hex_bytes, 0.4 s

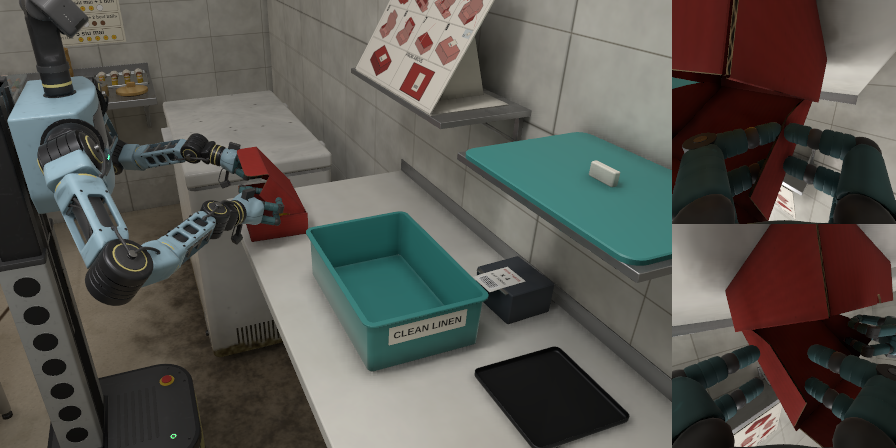R -176 648 1296, 50 22 84, -82 -18 54, 42, tips 19 -29 113, 19 29 113, -19 29 113, -19 -28 113. L -208 644 1488, 95 24 -20, 17 16 97, 0, tips 18 7 109, 19 -9 110, -19 -9 110, -19 7 109. Base. Camera 1602, -1 48 87, 100 1 0

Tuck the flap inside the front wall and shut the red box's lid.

7BE7356057FB8337D9A02800800800800800800800800800800800800800800800800800800FFF800800800800800800800800800800800800800800800
